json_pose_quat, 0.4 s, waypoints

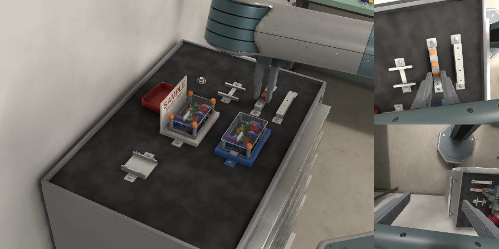R 471 -225 416, 0 0 -100, 0 100 0, 128. L 498 125 31, 0 0 -100, -100 -9 0, 20. Base. Camera 121 1153 858, 38 -65 -66, -85 -53 3
{"right": {"position": [0.471, -0.225, 0.416], "rotation": [0.001, 0.000, -1.000, 0.000], "gripper": 0.128}, "left": {"position": [0.498, 0.125, 0.031], "rotation": [0.000, -0.737, 0.676, 0.001], "gripper": 0.020}, "base": [0.000, 0.000, 0.000]}

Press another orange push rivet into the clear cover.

{"right": {"rotation": [0.000, 0.000, -1.000, 0.000]}, "left": {"position": [0.498, 0.125, 0.030], "gripper": 0.000}}
